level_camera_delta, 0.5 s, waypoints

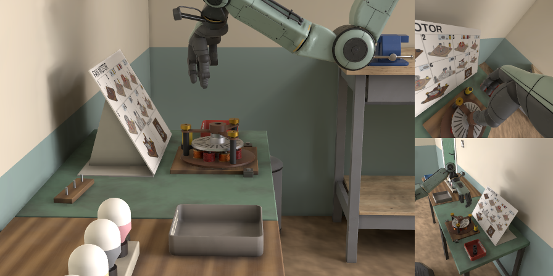R -18 286 1749, 0 100 0, -20 0 98, 57, tips 19 18 148, 31 94 150, 8 94 150, -14 48 80. Base. Camera 511, 0 25 97, 100 1 0

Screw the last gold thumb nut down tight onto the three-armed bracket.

done
